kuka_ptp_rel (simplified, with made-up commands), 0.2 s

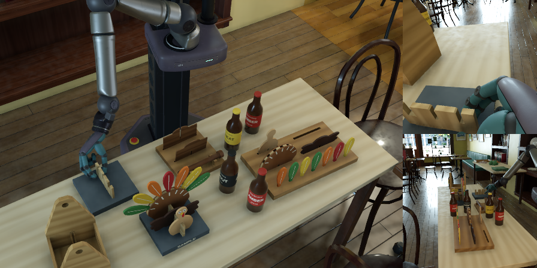R joints 79 62 35 99 -1 -24 23, 501 -430 45, 70 14 -70, 17 -99 -3, 23, tips 15 28 124, 23 65 125, 6 66 126, -10 40 66, -21 39 59. Torso joints 622. Base. Camera 1608 -523 1401, -63 26 -73, 33 94 5

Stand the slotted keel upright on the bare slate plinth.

PTP_REL {A1 0.06, A2 -3.16, A3 0.21, A4 0.97, A5 1.43, A6 1.66, A7 0.36}
GRIP(23.1)
SET_middle({middle_x 0.0, middle_y -0.3, middle_z -1.2})
